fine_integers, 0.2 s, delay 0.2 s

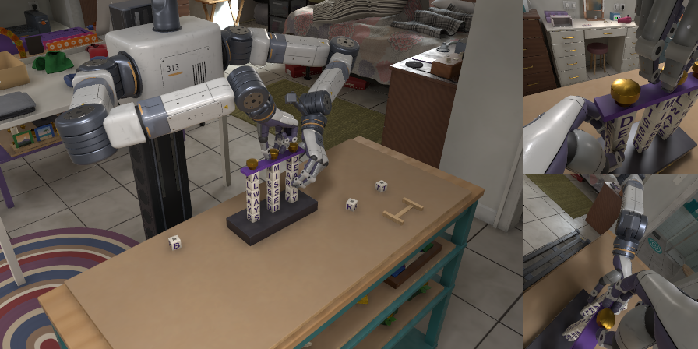R 479 -2 1016, -1 1 -100, -15 99 1, 29, tips 15 25 125, 24 69 126, 7 69 125, -10 40 66, -21 39 59. L 481 66 907, -13 -63 -77, -98 21 0, 19, tips 15 -30 125, 24 -65 125, 6 -63 125, -10 -42 56, -22 -42 51. Base. Camera 1189 -668 1564, -63 56 -53, 67 74 -1
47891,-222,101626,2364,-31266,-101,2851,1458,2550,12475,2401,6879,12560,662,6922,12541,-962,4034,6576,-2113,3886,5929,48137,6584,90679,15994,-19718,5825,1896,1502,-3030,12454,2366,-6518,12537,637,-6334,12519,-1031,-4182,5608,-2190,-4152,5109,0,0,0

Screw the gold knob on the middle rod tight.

47801,-138,101653,4260,-31058,-79,740,1464,2739,12484,2401,5918,12572,661,6160,12566,-969,4090,6527,-2146,3953,5856,48108,6602,90703,16013,-19697,5858,411,1702,-5207,11691,2206,-5341,12175,584,-5321,12101,-1005,-4163,5620,-2141,-4151,5146,4,-17,0
